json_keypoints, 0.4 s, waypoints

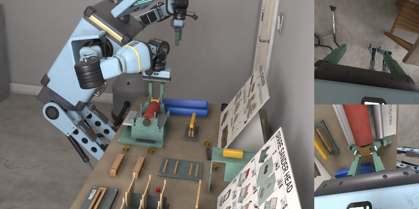R 379 -359 121, 1 0 -100, -100 1 -1, 33. L 386 281 211, 0 0 -100, 0 -100 0, 110. Base. Camera 631 -1960 752, -14 91 -38, 98 17 4
{"right": {"points": [378.3, -358.6, 241.3, 405.8, -358.9, 121.5, 352.4, -358.6, 121.1]}, "left": {"points": [385.5, 281.2, 330.8, 385.8, 216.0, 210.9, 385.8, 346.0, 210.7]}, "base": [0.0, 0.0, 0.000]}

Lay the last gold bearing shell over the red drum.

{"right": {"points": [376.9, -358.6, 231.9, 402.6, -358.9, 112.1, 352.9, -358.7, 111.7]}, "left": {"points": [385.4, 281.1, 330.9, 385.7, 215.9, 211.0, 385.6, 345.9, 210.8]}, "base": [0.0, 0.1, 0.000]}
